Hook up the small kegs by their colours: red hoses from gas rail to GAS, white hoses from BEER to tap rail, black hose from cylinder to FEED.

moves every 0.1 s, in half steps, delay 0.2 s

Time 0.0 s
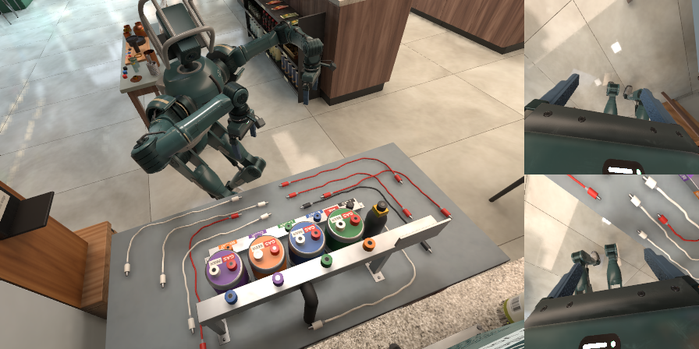C550 R467667422501600500457500410110e409626378 L536679509500600501458501409110e511635579

hold
R500498500 L500498500
R500490500e500490500 L500490500e500490500
R500478500e500478500 L500478500e500478500
R500468500e500466500 L500468500e500466500
R500460500e500460500 L500460500e500460500
R500452500e500456500 L500452500e500456500
R500446500e502454501 L500446500e500454500
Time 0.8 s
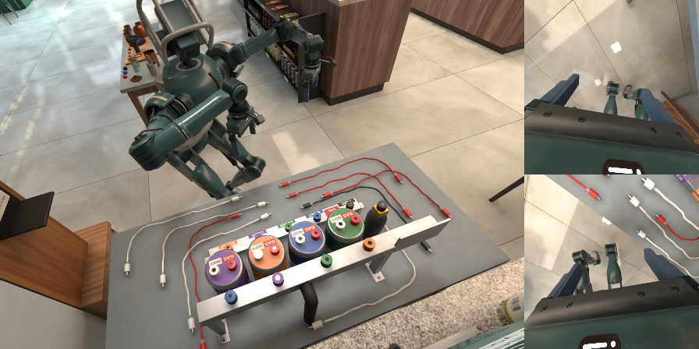C550 R467661422501600500457500410110e409619378 L536673509500600501458501409110e511629579

R500448500e500454500 L500450500e500454500
R500454500e500454500 L500456500e500454500
R500454500e500454500 L500454500e500454500
R500456500e500454500 L500454500e500454500
R500456500e500454500 L500454500e500454500
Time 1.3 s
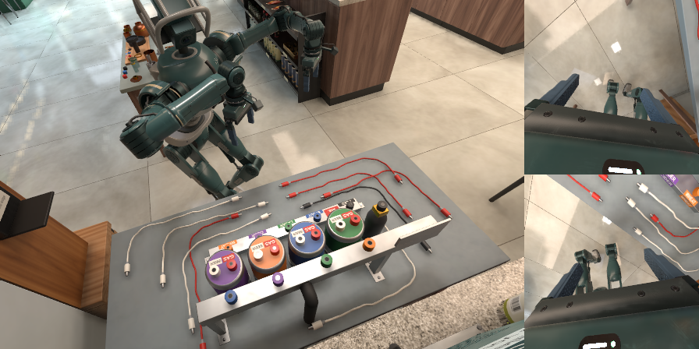C550 R467649422501600500457500410110e409609378 L536661509500600501458501409110e511619579

R500454500e500454500 L500454500e500454500
R500456500e500456500 L500456500e500456500
R500454500e500456500 L500456500e500456500
R500456500e500456500 L500456500e500456500
R500456500e500454500 L500456500e500454500
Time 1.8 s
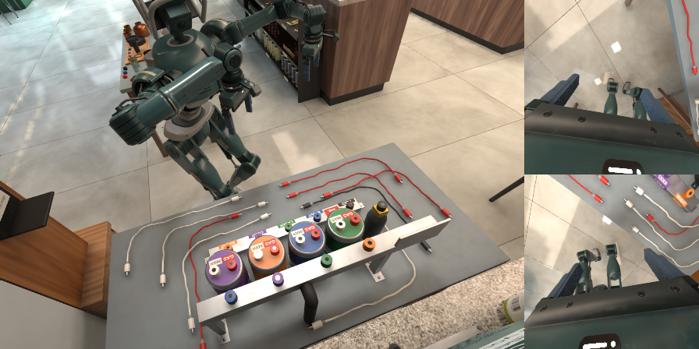C550 R467636422501600500457500410110e409595378 L536648509500600501458501409110e511605579

R500458500e500454500 L500456500e500454500
R500456500e500456500 L500456500e500456500
R500458500e500458500 L500458500e500458500
R500458500e500458500 L500460500e500458500
R500458500e500458500 L500460500e500458500
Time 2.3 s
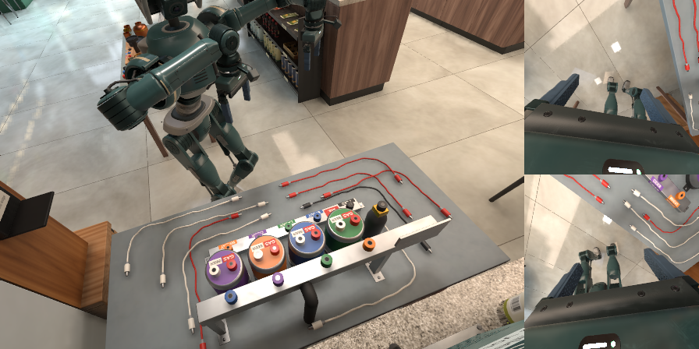C550 R467624422501600500457500410110e409583378 L536636509500600501458501409110e511593579

R500458500e500458500 L500458500e500458500
R500460500e500458500 L500458500e500458500
R500466500e498460499 L500466500e500460500
R500474500e498466499 L500476500e502468501
R500486500 L500486500e501484503
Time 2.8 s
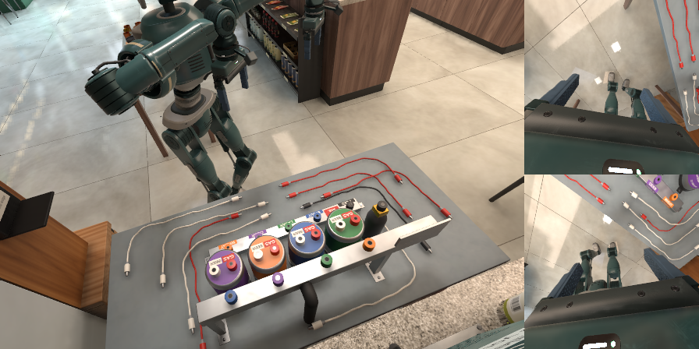C550 R467613422501600500457500410110e409572378 L536625509500600501458501409110e511582579

Le500494500
hold
hold
R500498500
hold
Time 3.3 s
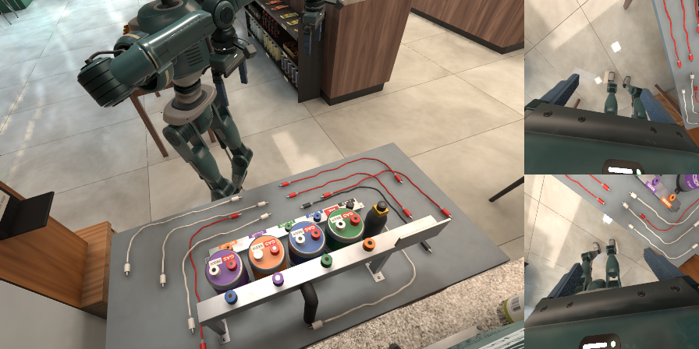C550 R468611422501600500457500410110e409570378 L536623509500600501458501409110e511579579

L500500500 B501501498
B506504491
B514508480
B523513469
B531517458
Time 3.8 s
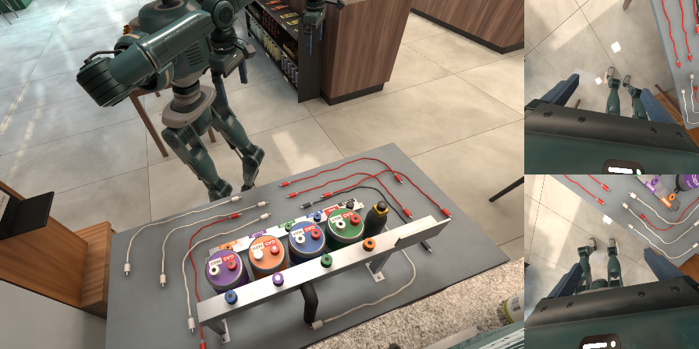C550 R467611422501600500456500410110e408570378 L537622507501600500457501410110e513579578

B538521448
B544524439
B549526433
B554528427
B557530422
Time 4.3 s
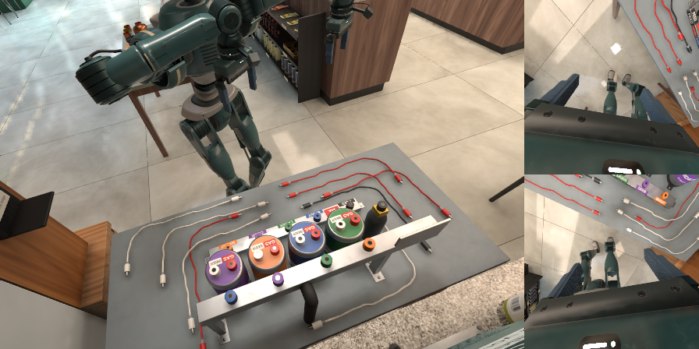C550 R473611412501600500440500420110e407570380 L557623484500600500441501419110e543579560

B558531420
B560531418
B559530420
B558529422
B554528426
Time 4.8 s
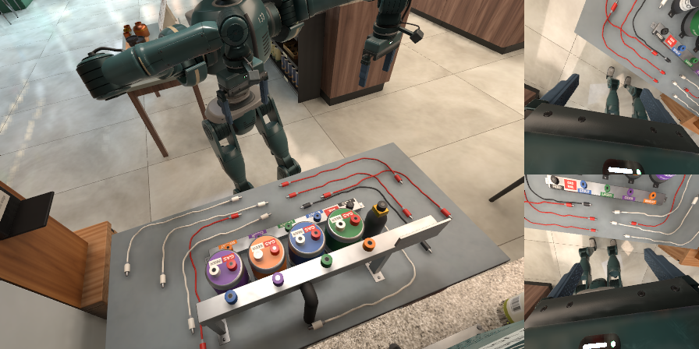C550 R478611396501600499420500440110e405570384 L579623440500600500421501439110e586579518

B549526431
B544524439
B538521448
B532517456
B524513466
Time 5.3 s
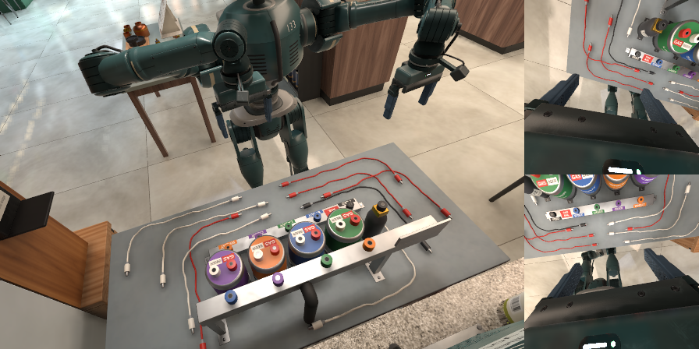C550 R478611379501600499407500464110e404570388 L587623395500600500407501463110e617579463

B516509477
B507505489
hold
hold
hold
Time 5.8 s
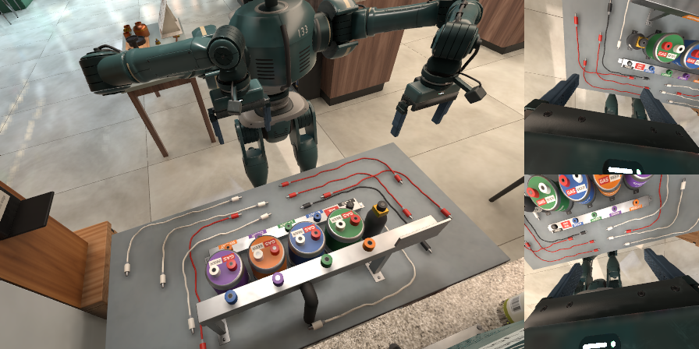C550 R476611375501600499404500471110e404570389 L586623383501600500405501470110e622579448

hold
hold
hold
hold
E512505
E538515
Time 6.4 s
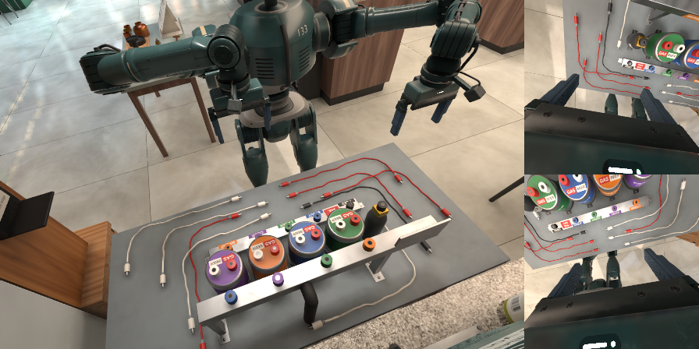C550 R476611375501600499404500471110e404570389 L586623383501600500405501470110e622579448

E571528
E596538
E604541
E590536
E559523
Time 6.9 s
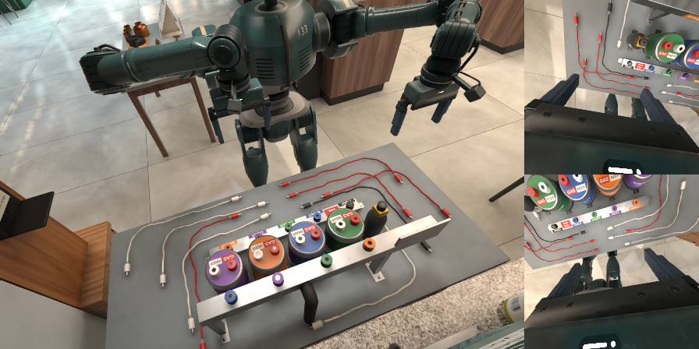C550 R476611375501600499404500471110e404570389 L586623383501600500405501470110e622579448

hold
hold
hold
hold
hold
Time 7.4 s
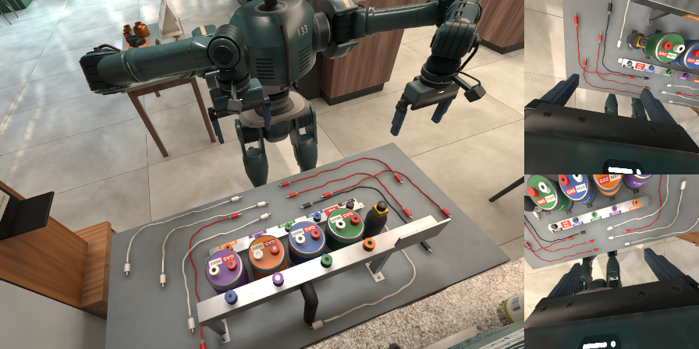C550 R476611375501600499404500471110e404570389 L586623383501600500405501470110e622579448

hold
L499508502502514501500
L498518506506528502500
L499528510508542500500
L498536512510554501500
L498542512511560499500
L500544513511562499500
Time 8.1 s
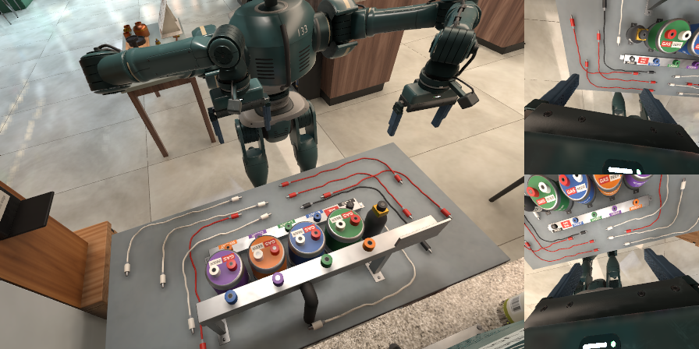C550 R476611375501600499404500471110e404570389 L586627384501600504400501492110e622582447

L501548511511562497500e495512488
L501552511512562495496
L500554508510564495500
L501556509511564493492
L502558507509562492500
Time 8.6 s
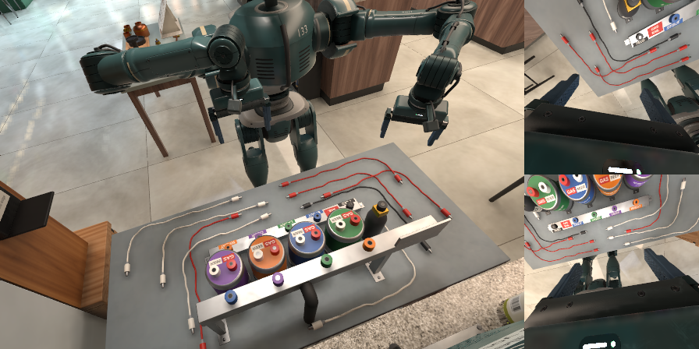C550 R476611375501600499404500471110e404570389 L586640387508599513412501547106e621587444

L503562505509562490491
L503562503507562490500e493514487
L502564501506562489490e493516487
L503562497504562489500e495516490
L502564494504562489491e495520490
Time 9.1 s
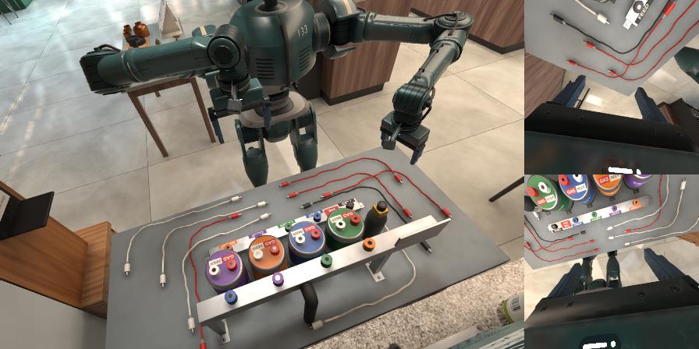C550 R476611375501600499404500471110e404570389 L587656389524596513452500588085e619592440

L502564492502562488500e496520492
L499564489501562490490e495518490
L500566485499562489500
L499566483497562489491
L500564479495562488500
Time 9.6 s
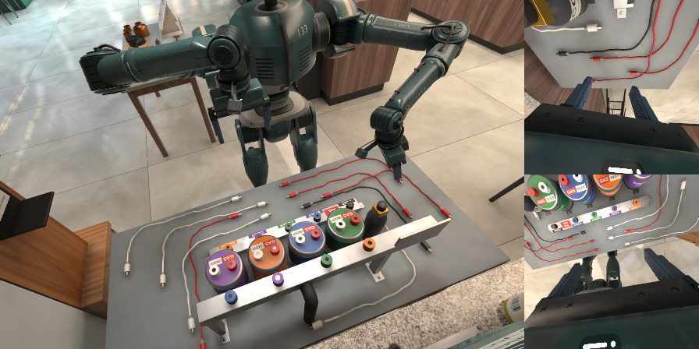C550 R476611375501600499404500471110e404570389 L587673387537593497507500600061e617597437

L499562477495562488495
L498560472493562489500
L497558470492562491500
L498558468490562491500e499518502
L495556463490562493500e501520504
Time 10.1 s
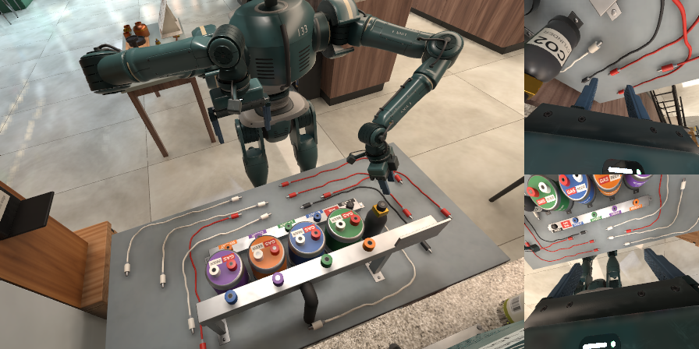C550 R476611375501600499404500471110e404570389 L587690380538588471560500580048e617604437

L493560456489560494500e500538508
L497560451491554495500e496546507
L499554456492538498500e489538496
L498542466494522498500
L498522480497510501500
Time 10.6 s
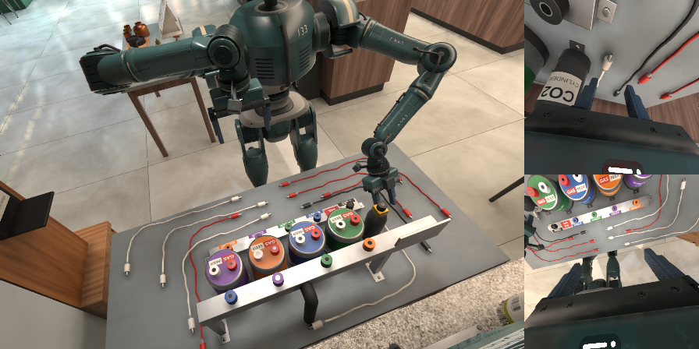C550 R476611375501600499404500471110e404570389 L586704370524583450591499542048e616611438

hold
hold
L500500500
L500502500498500499491
L497506501
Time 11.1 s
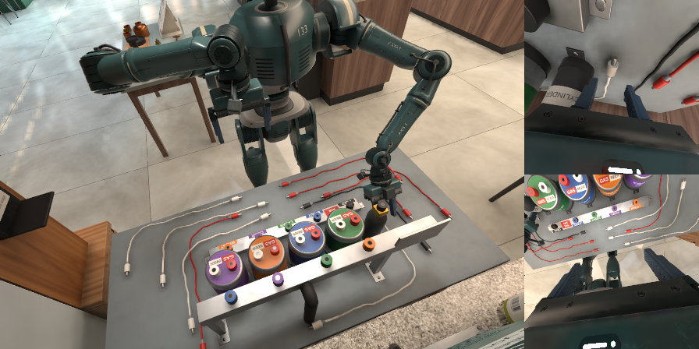C550 R476611375501600499404500471110e404570389 L586710366518582446595500532048e614614436

L494510505500498500482
L492520506
L490528505
L493532502
L497532501
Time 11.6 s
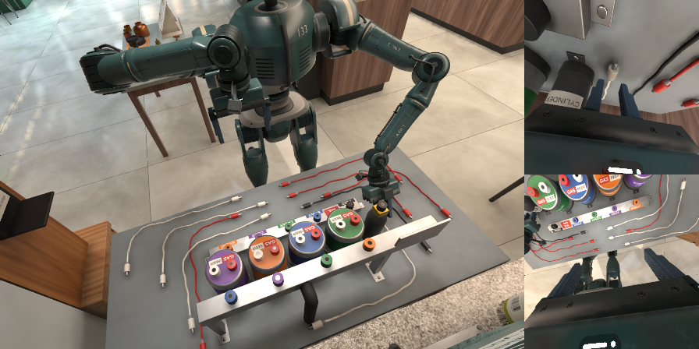C550 R476611375501600499404500471110e404570389 L584713367519582446595500533028e613618436

L500518500
L500506500
hold
L500502500500500500472
hold
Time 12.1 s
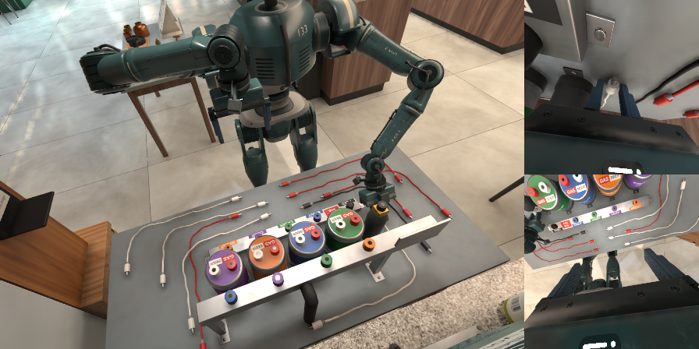C550 R476611375501600499404500471110e404570389 L584718367519582446595500533028e611621435

hold
L498502499500500500500
hold
hold
L510486514
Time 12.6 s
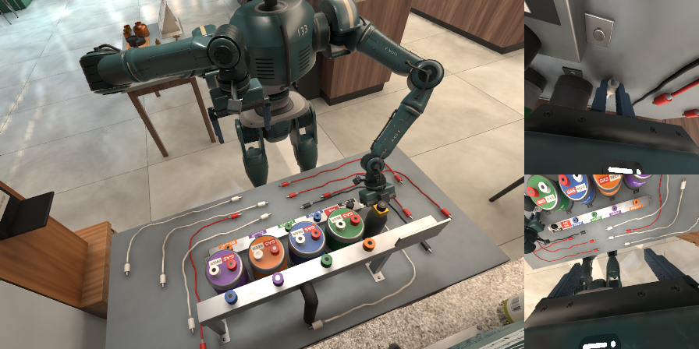C550 R476611375501600499404500471110e404570389 L584718367519582446594500533016e611621436

L524470531
L544462554
L556466576
L565468587500498500500e560478603
L567470588500496500500
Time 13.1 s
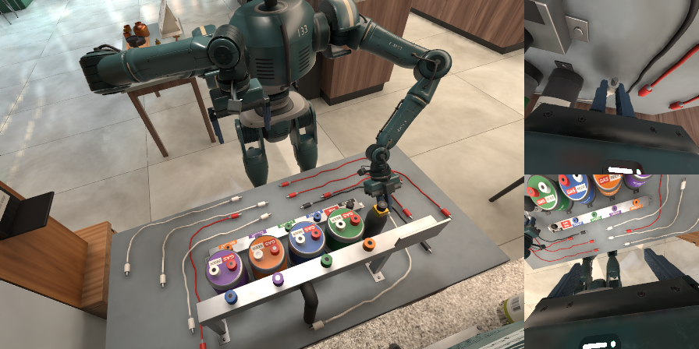C550 R476611375501600499404500471110e404570389 L590712375519582446594500533016e617616442

L570472589500486500500
L569472589500476500500
L569470593500462500500
L571470594500452500500
L571470594500442500500
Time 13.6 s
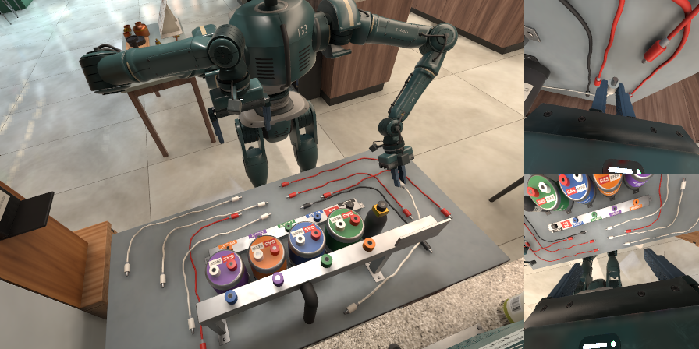C550 R476611375501600499404500471110e404570389 L610703401527582449588500548016e631609473

L570472591503438499500
L568472591503436499500
L566472590501434498500
L562474589500434500500
L562472591500432500500
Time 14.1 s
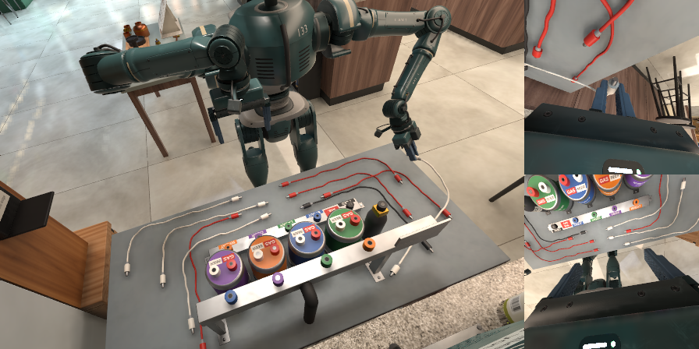C550 R476611375501600499404500471110e404570389 L628695426550582472549500587016e631604492

L563470593502434501500
L564468598503436499500
L557468600501442498500
L537470589500450500500e478486562
L484486539500462500500
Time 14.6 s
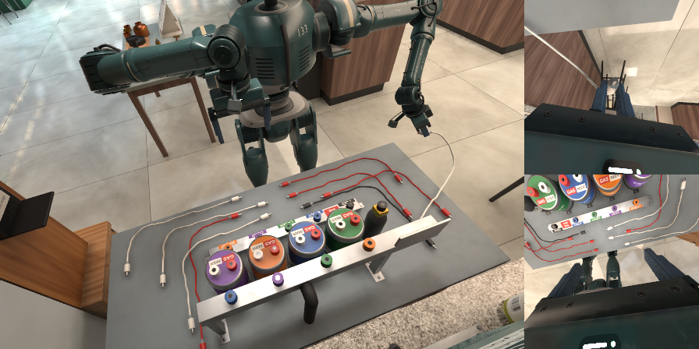C550 R476611375501600499404500471110e404570389 L644687451557582504492500600016e628598508

L433504481503472499500
L406516445503484499500e531528388
L407522435e524526378
L406522433e513528372
L407524435e501530370
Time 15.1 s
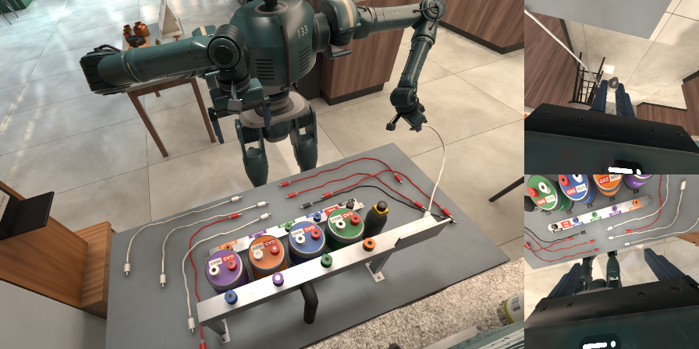C550 R476611375501600499404500471110e404570389 L629688448555582517471500596016e631602493

L407524437e489534375
L406524439
L405526441e464540382
L403526442e454536385
L401526448
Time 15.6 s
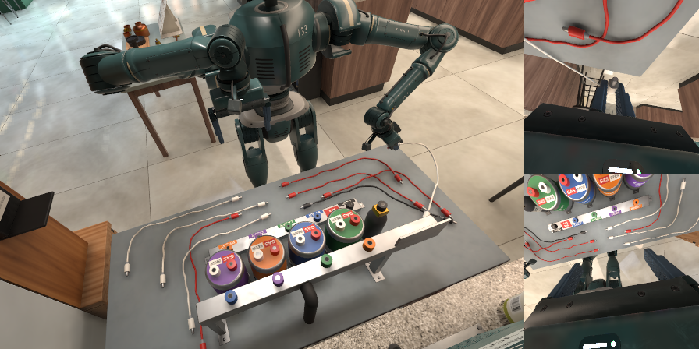C550 R476611375500600499404500471110e404570389 L604694432555582517471500596016e627612460

L398526451
L398526457
L396526463
L393528468
L391528474e412544439
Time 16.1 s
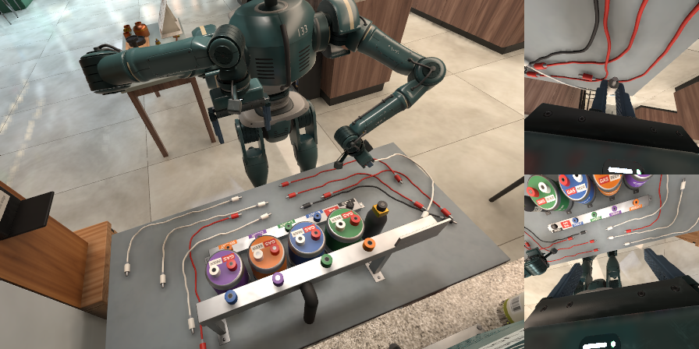C550 R476611375500600499404500471110e404570389 L578701419555582517471500596016e610624436

L391526480e409532442
L391526487e404530451
L389528492e399524456
L390528495e395518461
L392530497e396522476
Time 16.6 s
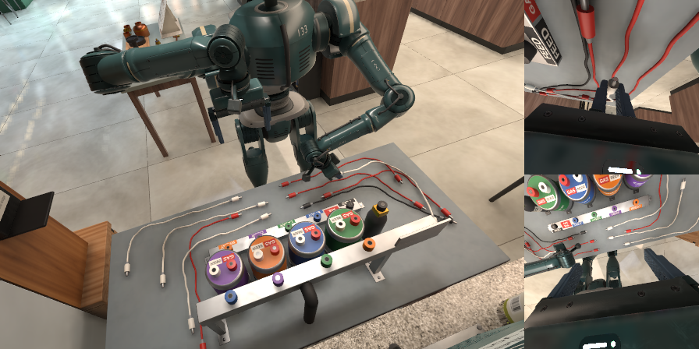C550 R476611375501600499404500471110e404570389 L548709414555582517471500596016e585633422

L398532499e400532492
L420534502e422530503
L445530502e444522505
L475518500
L492506500
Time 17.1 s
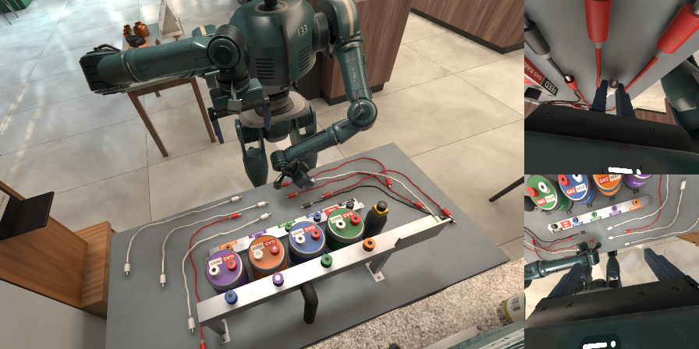C550 R476611375500600499404500471110e404570389 L526716414555582517471500596016e564639419

hold
hold
L500500500500498500518
hold
hold
hold
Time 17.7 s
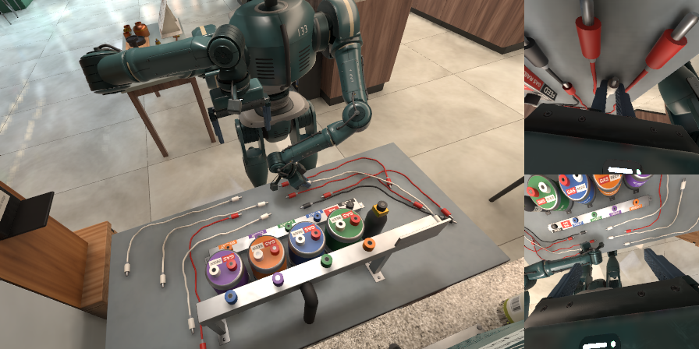C550 R476611375501600499404500471110e404570389 L524718414555582517471501596020e560641419

hold
hold
L496474499
R503506503500502500500 L497448495499498502500
R514538515494512498500 L527442488497488510500e553450477
R529572528488524498500 L567456481495476517500e600442488
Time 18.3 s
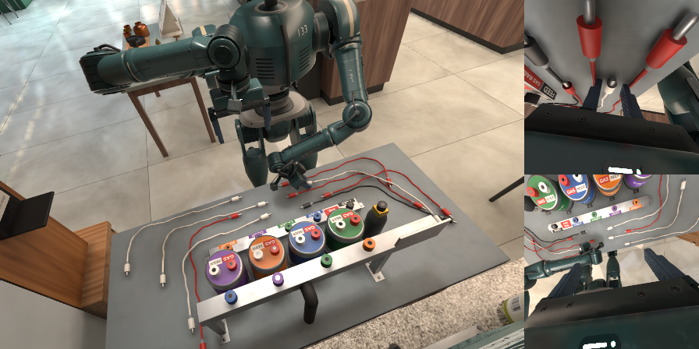C550 R476611375501600499404500471110e404570389 L524714414555582517470500595034e562639418

R541594538486538498500 L599474472490462526500e642452515
R546600542484548499500 L609492467484452531500e655466547
R548604542481552500500 L613500460480448531500
R546602540481552500485 L612500456478450529504
R546600540485552502500 L613500454475452526500
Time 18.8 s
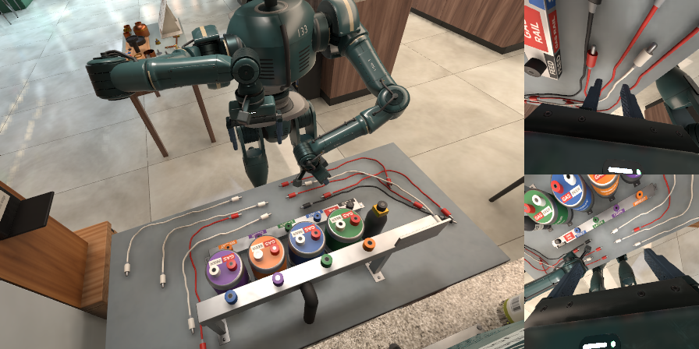C550 R484629382500599489400499496110e410571385 L541706409535591521447500585034e588629421

R546598540484550503474 L614500450474454523505
R546596540484550503500 L615498448473454521500
R546596540486550506479e640548481 L618498445471454518503
R546598540487550507500e642560496 L617498440468454515500
R549596538487548508482 L618498439467454513503
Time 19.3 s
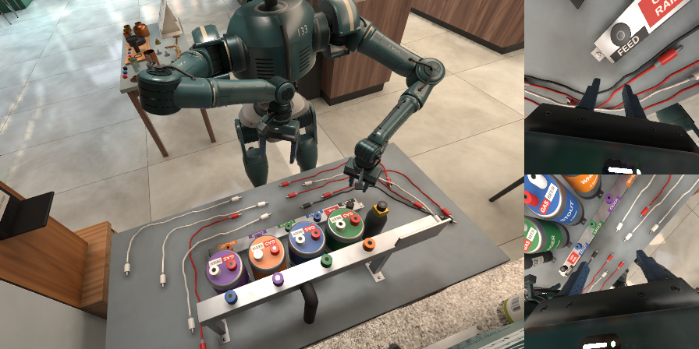C550 R498658393487596475411500545077e448580373 L574706395503600505413500550044e619622447

R550598541487548508500 L618498439466454508500
R552596541491550508489 L618496439467454506500e516492535
R553598544494552505500 L619498435465452504500
R556600543497552503500 L622498433462450501500
R554598540498546499500 L614504437465456497500
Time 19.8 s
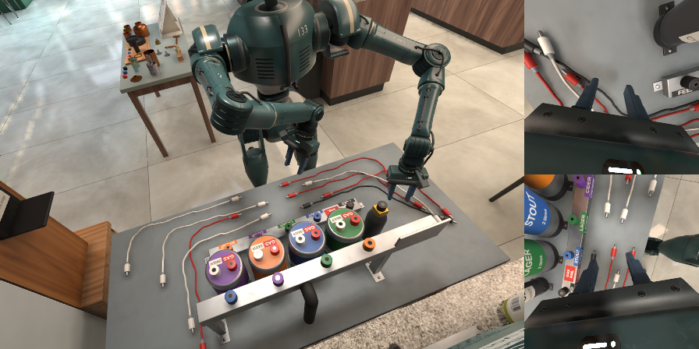C550 R511685404468592476440500580048e478602379 L606705379498597474400500510047e625620458

R553592538501538498500e536602547 L604508443470464497500
R542576528501524498500e517586539 L577518455480476498500
R524554516501512498500e507562530 L546524473490486497500
R513526506e502530515 L519516487
R504508501
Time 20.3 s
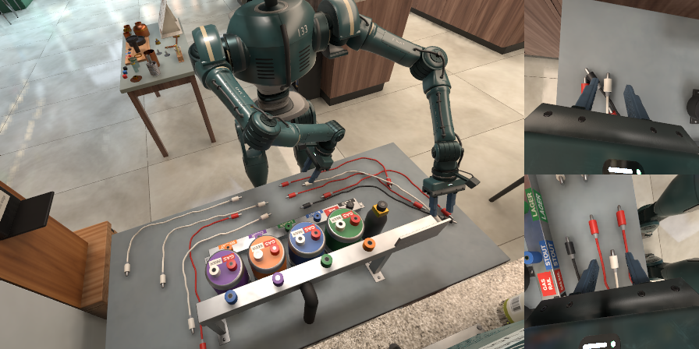C550 R524708413461591488470500595048e487624389 L632708365511587452403499477047e622624456

hold
L498502499
hold
L498502499500500500494
L495504503504494501500
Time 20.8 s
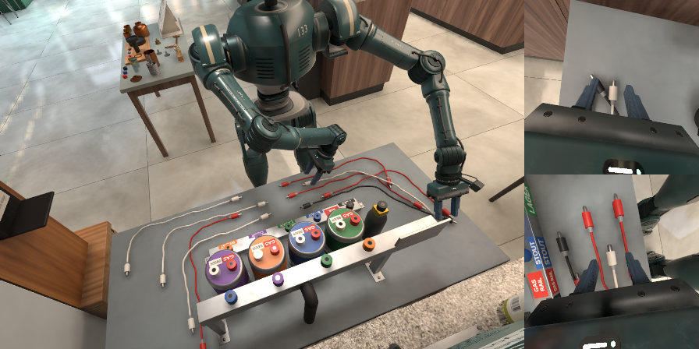C550 R525710413461591488470500596048e487625390 L633709364512587452403500476047e621625456

L492508504508490502489
L490514505513486504500
L487518507515484505493
L490522505511486504500
R500502500500500500490 L492524504506492502500
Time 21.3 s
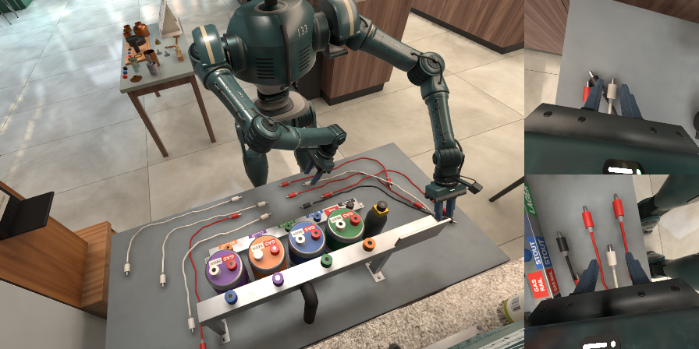C550 R525710413461591488470500596048e487625390 L632711365514590459405500469026e619626452

R498506499499502502500 L489520501
R496510499499504502480 L485510495
R495518496499504502500e492522506 L485506495
R495528496499504502500e486536510 L484510497
R497532497499504502500e492534512 L490516499
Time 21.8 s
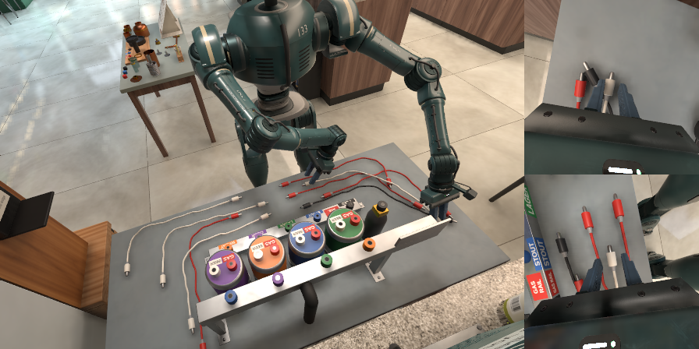C550 R524711413460591488472500596028e486628391 L629715365515592463407500464025e617628450

R498530499 L494520500501500503500
R500520500 L499518502
hold
hold
R503500499500500500472 L499516502501500503475
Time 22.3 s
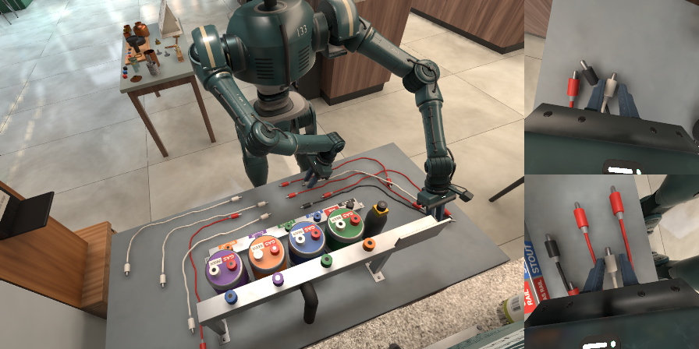C550 R523718413459590489474500597028e485633393 L627717364515592463407500463025e617629449

hold
hold
hold
hold
hold
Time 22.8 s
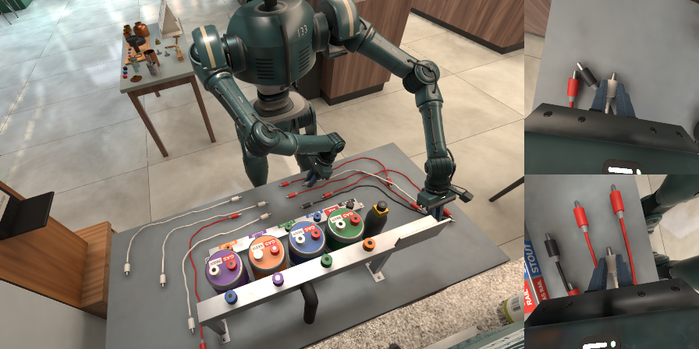C550 R523718413459590489474500597016e486633393 L627717364515592463407500463016e616629449

hold
R501474496 L495484503502500501500
R500444487 L487458507504496501500e518472508
R497418463501504496500 L459436525513482506500e524458512
R492410439503510490500 L425438552524468512500
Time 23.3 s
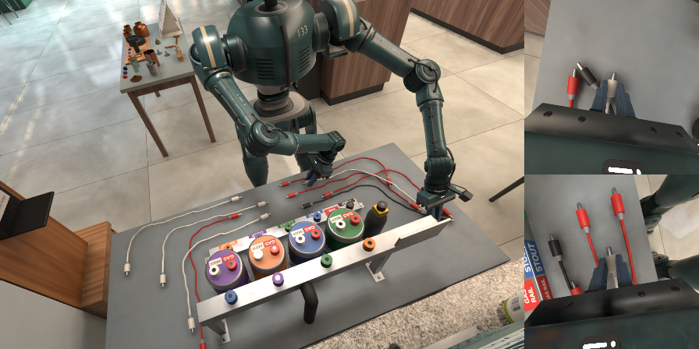C550 R523712412459591489474500597016e485630390 L626713365515592464407500462016e618627450

R492414424506514481500 L408446559530456518500
R497424422507514471500 L405454554533450523500
R500428418508516463500 L401456547533446527500
R500428412507516456500 L397456541530444530500
R502426406506516454500 L394452532527446534500e491498481
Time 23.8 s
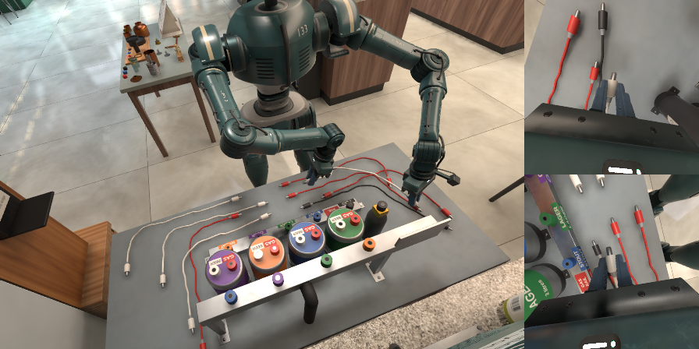C550 R522690393479598497485500599016e465615376 L604699378507599492429500430016e621621450

R504424401503516451500 L392450523524446537500e493496483
R505424397504516449500 L392446510520446538500
R504424394502518448500 L391446499515446538500
R504426392499518449500 L395444486513446540500
R506426389499516449500 L401442473508446542500
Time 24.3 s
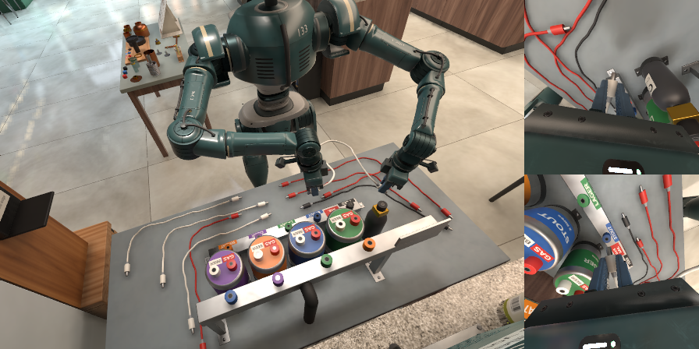C550 R523670367523597500500500600016e436608373 L576686383475596507471500404016e619621447

R506428387497516449500 L408440460503446543500
R506432389495516450500 L414442448499446542500e493512496
R504438392494516452500 L420442435496446541500e493512496
R503444396494516454500 L429444425492446539500
R504452401492516453500 L440448418485444539500
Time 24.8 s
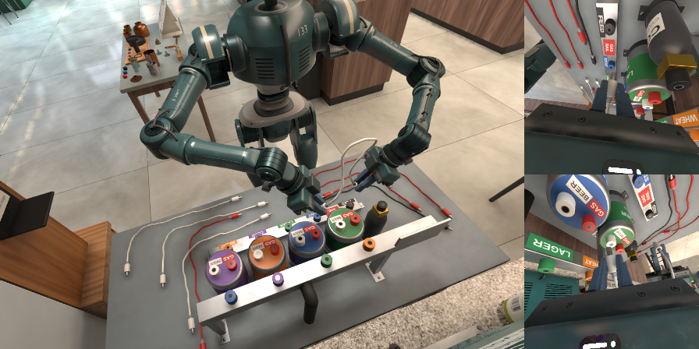C550 R524651338563577491514500599016e422611376 L552671371441580488520500402016e616625445

R504460407491516455500 L450454411482446536500
R505472409492514460500 L458462401479448533500
R506486414490512465500 L463472396480452529500
R503510438493508477500 L477498419485468520500
R501528465496506486500 L489518448491482510500
